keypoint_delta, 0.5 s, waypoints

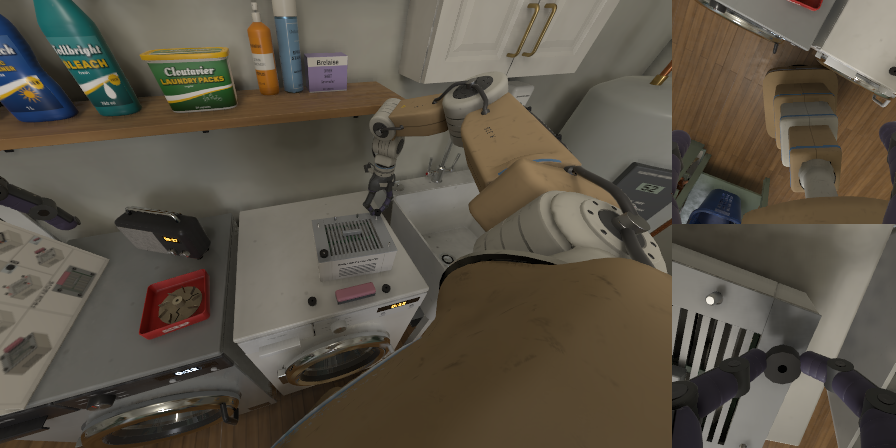R 141 499 579, 0 100 0, 88 0 48, 20, tips 0 -19 145, 0 17 146. L -340 159 119, 0 100 0, 71 0 71, 126, tips 0 75 146, 0 -74 147. Base. Head -45 44. Camera 645, 0 70 72, 100 0 0

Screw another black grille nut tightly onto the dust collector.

R500511500513500507486500493t500511496i500483494 L500500500 B500500500
